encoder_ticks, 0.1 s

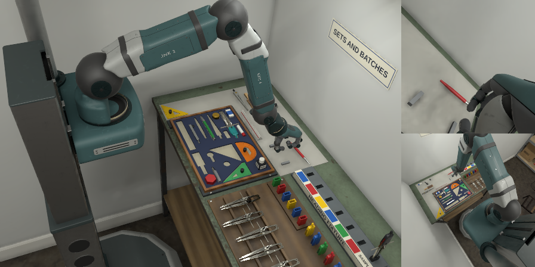R joints 8 63 99 -20 -7, 635 -69 877, 1 -7 -100, 100 -5 1, 7, tips 18 31 106, 18 63 107, 7 43 73. Torso joints 808. Base. Camera -33 -840 1893, 29 66 -70, 93 -38 3
2138,2767,3176,1817,1972,7,18,31,106,18,63,107,7,43,73,808,0,0,2048

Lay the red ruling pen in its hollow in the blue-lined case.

2133,2809,3061,1894,2011,7,18,31,106,18,63,108,7,43,74,808,0,0,2048
